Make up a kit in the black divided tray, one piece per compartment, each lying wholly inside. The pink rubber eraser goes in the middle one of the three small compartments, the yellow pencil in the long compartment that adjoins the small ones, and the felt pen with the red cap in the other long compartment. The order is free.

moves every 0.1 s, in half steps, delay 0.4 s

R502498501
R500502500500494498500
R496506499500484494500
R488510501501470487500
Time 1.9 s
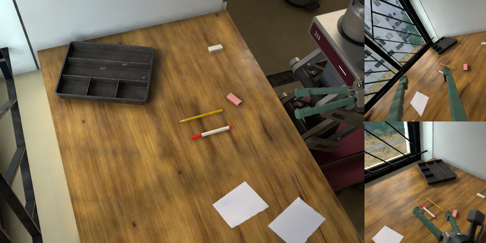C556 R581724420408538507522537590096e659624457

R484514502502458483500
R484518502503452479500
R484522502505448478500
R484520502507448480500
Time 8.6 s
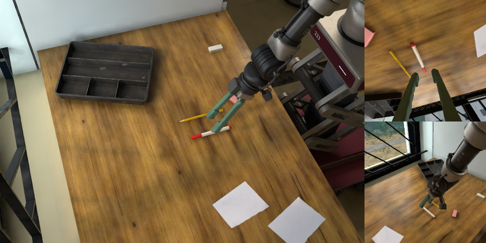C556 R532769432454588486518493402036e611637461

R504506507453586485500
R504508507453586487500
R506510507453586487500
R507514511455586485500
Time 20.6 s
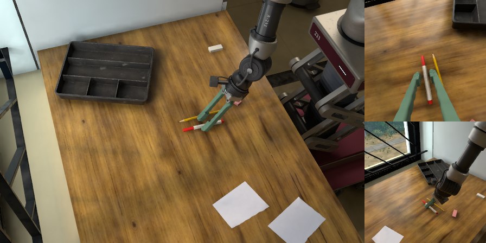C556 R526783440453587485470500595023e582648488

R505504505500500500483
hold
hold
hold
hold
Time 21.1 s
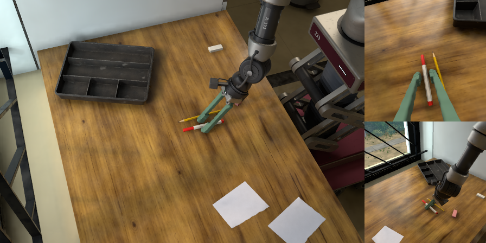C556 R526784440452587485470500595023e582649488

hold
R501484510
R497462513500502500500
R488438524500506500500
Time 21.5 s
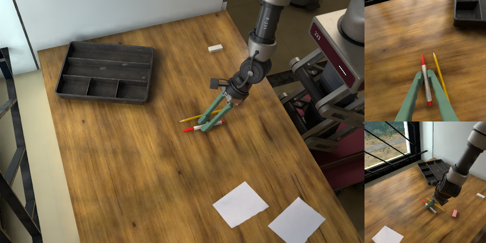C556 R526784440452587485470500595010e582649489

R473430540502510500500
R453442558501510498500e520482489
R439462567500510498500
R428482574500512500500
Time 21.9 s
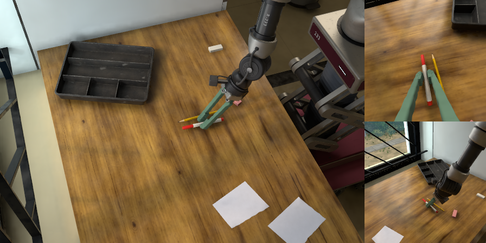C556 R525780441452587485470500595010e584646489

R427494577500512502500
R429500578500512502500
R425500577499510502500
R423500578499510502500
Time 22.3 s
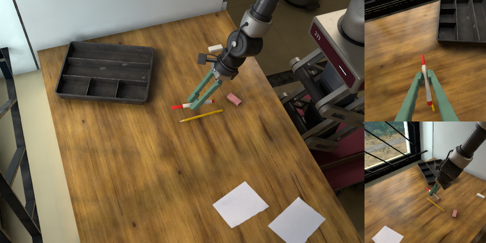C556 R512767453452587489478500598010e590638491

R423500578500512502500
R426498575500512502500
R426498575499510502500
R424498575499510502500
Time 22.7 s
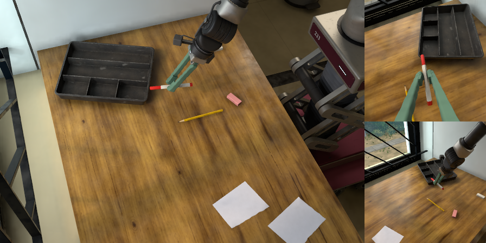C556 R497767467451587493485500599010e583642502

R422498576500512502500
R422498576500512502500
R426498573500510502500
R436498564500508502500
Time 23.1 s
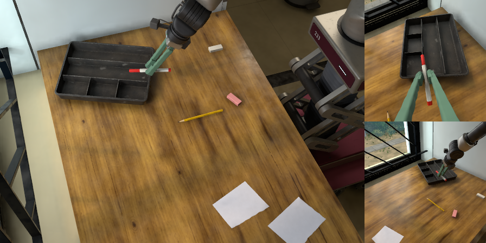C556 R480767484451587497494500600010e575651518

R448500555500508502500
R462502539501506504500
R476502527501504504500
R489498513500502502500
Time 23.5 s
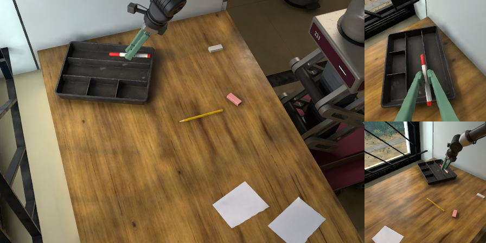C556 R462767500451587501502500600010e569665528

R499498504
hold
hold
hold
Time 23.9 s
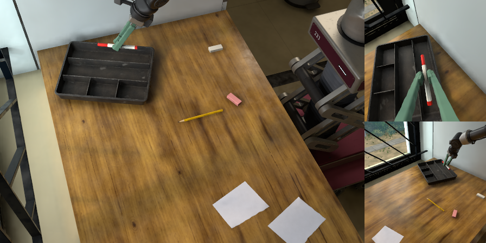C556 R452768509450587503507500600010e565674531

hold
hold
R504494499
hold
hold
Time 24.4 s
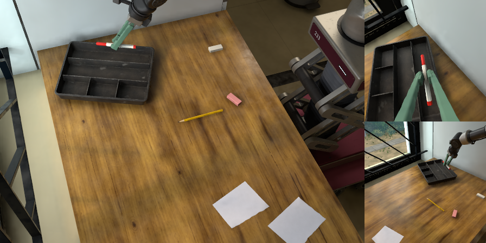C556 R451768510451587503507500600010e565675531

hold
R503510497
R500526494
R500538494500498502500
R503544495500496502500
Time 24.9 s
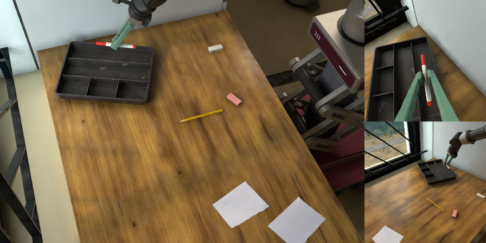C556 R451768510451587503507500600010e565675531

R504538499
R504532499
R506522499
R508516498500500500510
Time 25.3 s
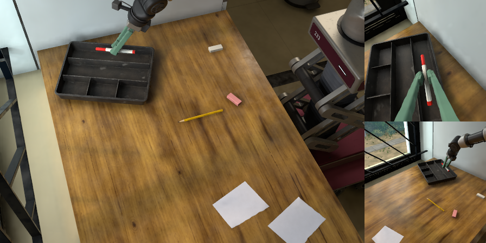C556 R450774509450587503506500600010e564679530

R506506499500500500508
hold
hold
hold
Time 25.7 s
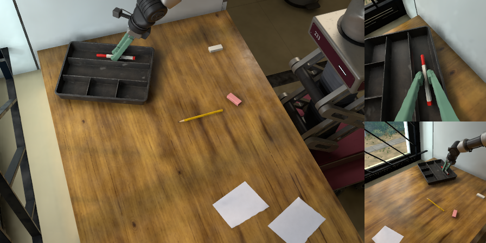C556 R450782509450587503506500600010e563684529

hold
R506476499
R510452498500500502507
R525432492499504502500
R541430483499510502512
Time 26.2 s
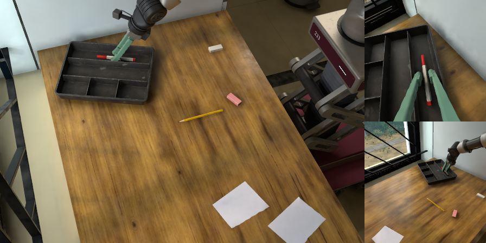C556 R450782509451587503506500600019e562686529

R565446473501516504500e515444463
R590474463501518504500
R601490460501520504500
R601496460503520503500
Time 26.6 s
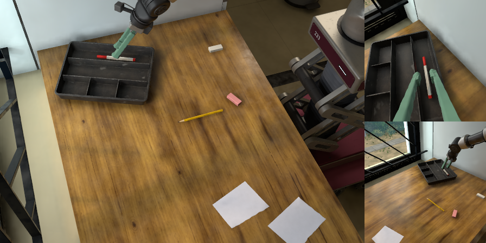C556 R453772508450586503508501600030e564678530

R605500457502520501500
R603500459502520501500
R604500461503520503500
R604500461503520503500
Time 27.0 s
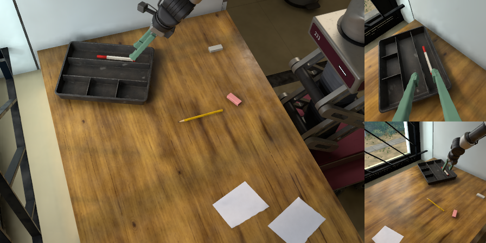C556 R472767500448585510522502598036e572656519

R603500459503520503500e523498430
R604502461505520503500
R604502461505520503500
R604502461503522503500
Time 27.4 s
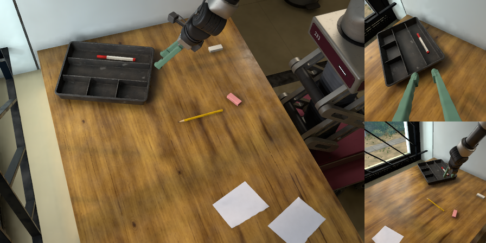C556 R496767490449584519537502593036e586642493

R604502461503522503500
R602504462502520501500
R604512461502520501500
R598520463503520503500
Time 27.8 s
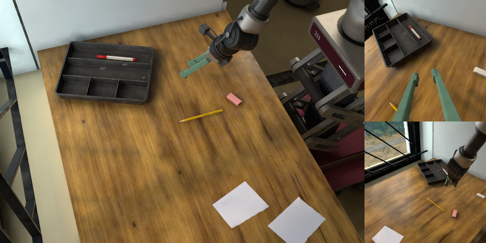C556 R515768482450582527549501587036e594638483

R587528467502518501500
R570532474502516501500
R551528483502512501500
R536518487502508500500
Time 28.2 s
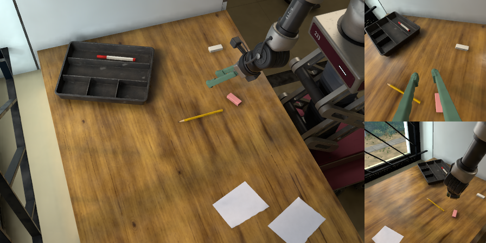C556 R539770472453580536563502578036e605636469

R521508495
R510502499
hold
hold
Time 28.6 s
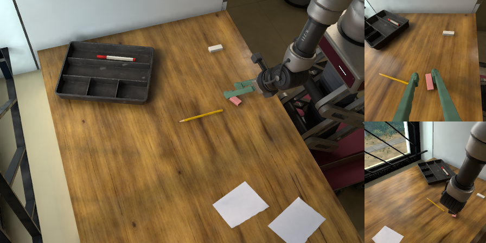C556 R551776468456579542570501572036e607641461

hold
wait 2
R502500501
hold
hold
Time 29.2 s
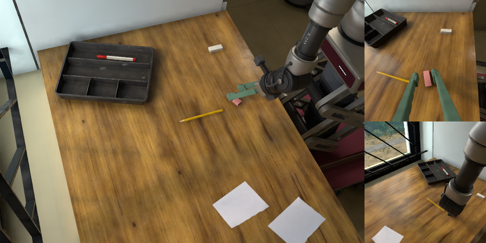C556 R552776467457580542570501571036e607641461

hold
R505512503500500500494
R505522503500502500500
R504528501
R504526501
R504520501
R502514501
hold
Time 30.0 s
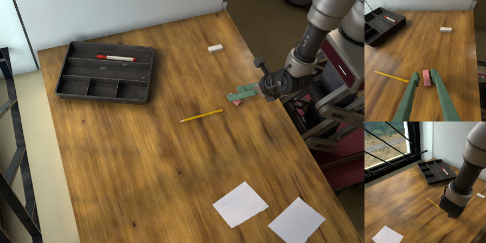C556 R552779468457580542570500571030e606643460

hold
R504498501
R504498501500500502481
hold
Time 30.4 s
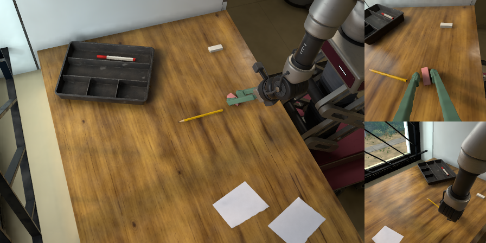C556 R552783468457580542571501571030e605647457

R502500501500500500500
hold
hold
hold
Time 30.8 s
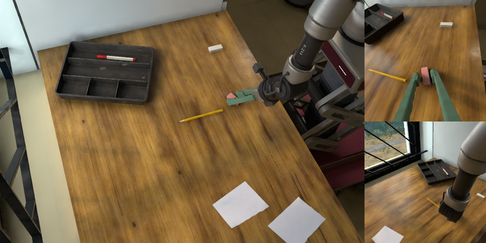C556 R552784467457579543571501571021e605647456

R500480502500500500490
R494460501500498500500
R476440502500492502500
R455434503500486502500
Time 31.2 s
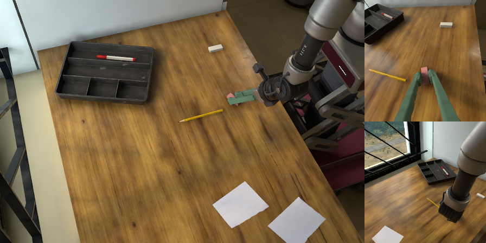C556 R552784467457579543571501571018e605647456

R429446506500482502500
R410466504500480502500
R400482505501480504500
R398492505499480504500
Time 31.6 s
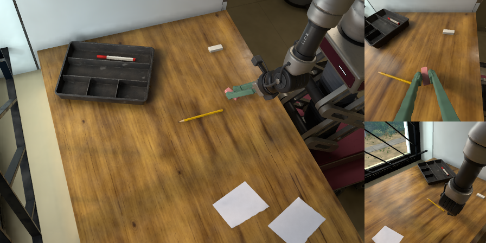C556 R548774467455579541568501574017e607641461

R400496505499480504500
R400498505501480504500
R400498503501480504500
R400498505499480504500
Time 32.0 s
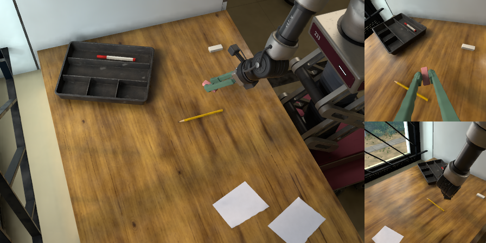C556 R528768468449579535557501582017e603638469

R400498505499480502500
R402500503499478502500
R402500503499478504500
R402498504499480504500
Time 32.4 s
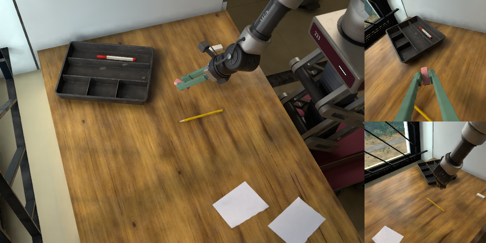C556 R506767469443577527545501589017e594643473

R403498502497480503500
R402500503497480503500
R403500502499478504500
R405500500499478504500
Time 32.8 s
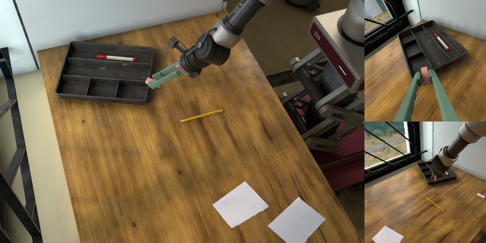C556 R481767470438577518529502596017e582653482

R416500501497482505500
R431502503497486503500
R453504502499488502500
R471506501499492502500
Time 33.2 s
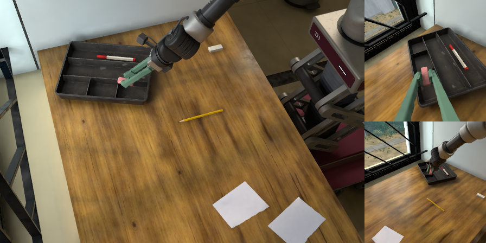C556 R461767470436576509517502599017e573662492

R489502499499494502500
R501500498
R505496497
hold
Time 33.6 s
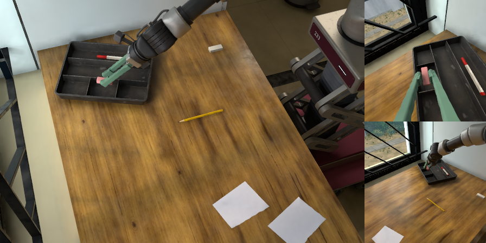C556 R446768471435576502507503600017e565676501

hold
hold
hold
hold
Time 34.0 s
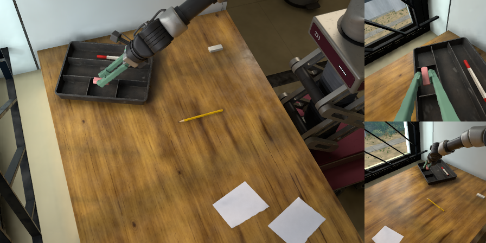C556 R444768471434575501506504600017e564680503

R508508500
R509522502
R511536501
R510540499
R508536498
R508528498
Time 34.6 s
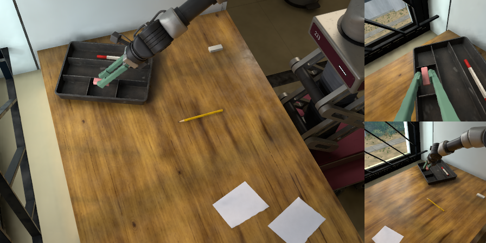C556 R444771471434575501505504600017e564682502

R510520499
R512512499500500502511
R510504498
hold
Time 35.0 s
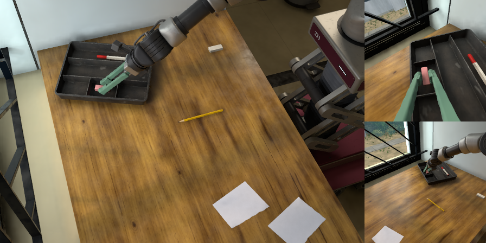C556 R444779471434575501506504600017e563686501

hold
hold
hold
hold
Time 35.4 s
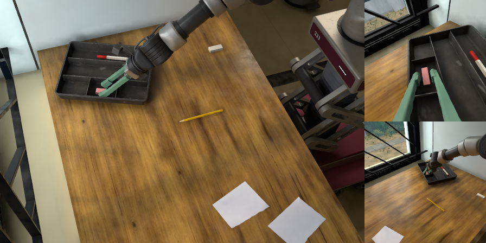C556 R444782471434575501506503600028e563689500

hold
hold
R510494498
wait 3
R512476499
R514454498500498500500
R525434494499496496500
R543432489500492492496
R570450482501488487500
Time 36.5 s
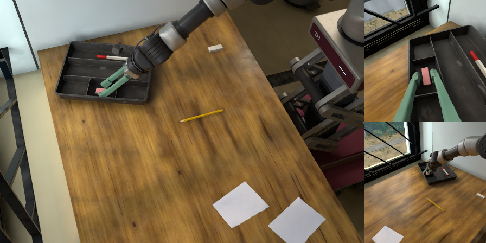C556 R444781471434575501506504600028e563689500

R595476476502486483500e506472523
R606492471501486481500
R605500473501486479500
R606502471503486479500
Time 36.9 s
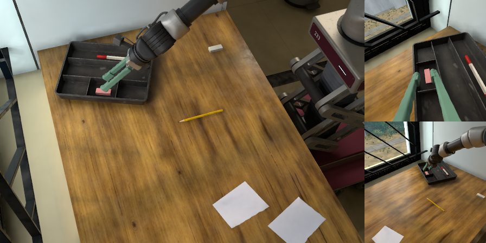C556 R448770470436577499503504600028e565677503

R607502473505486478500
R608500470505484478500
R607502473505484480500
R605504475505486480500
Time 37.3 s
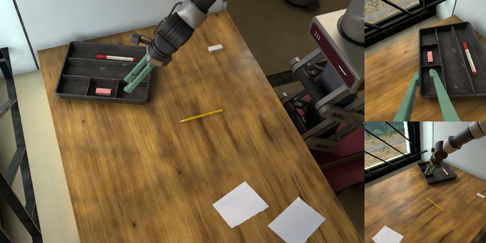C556 R469767464447585494493503600024e570662508

R607506473505486480500
R605514473505486480500
R599524477507486480500
R587530478506486482500
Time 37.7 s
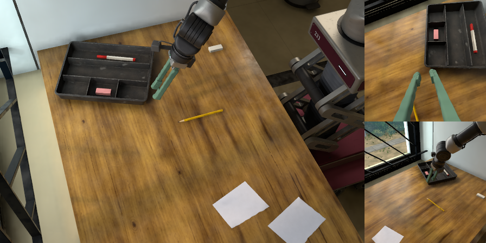C556 R494768458462592492481501598024e575652510

R572530482504488484500
R555524488503492489500
R537516492504496493500
R522510496503498495500
